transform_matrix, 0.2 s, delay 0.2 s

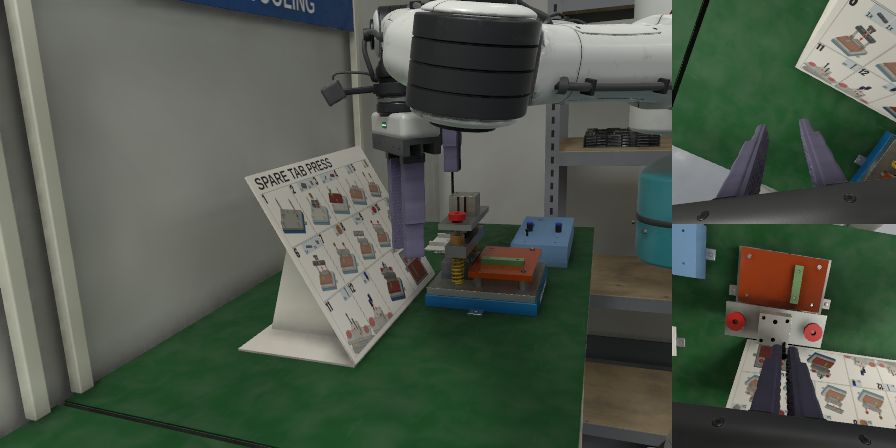R 445 -9 237, 0 0 -100, -22 98 0, 7. L 360 300 178, 0 0 -100, 75 -67 0, 39. Base. Camera -11 934 370, 59 -78 -22, -80 -60 -6
right matrix: -0.976 -0.217 0.002 0.445 -0.217 0.976 0.002 -0.009 -0.003 0.001 -1.000 0.237; gripper: 0.007
left matrix: 0.665 0.746 -0.001 0.360 0.746 -0.665 -0.002 0.300 -0.002 0.001 -1.000 0.178; gripper: 0.039
base: 0.000 0.000 0.000

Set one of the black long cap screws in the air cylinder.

right matrix: -0.976 -0.217 -0.002 0.445 -0.217 0.976 0.008 -0.010 0.000 0.008 -1.000 0.230; gripper: 0.000
left matrix: 0.664 0.748 -0.002 0.360 0.748 -0.664 -0.002 0.300 -0.003 0.000 -1.000 0.178
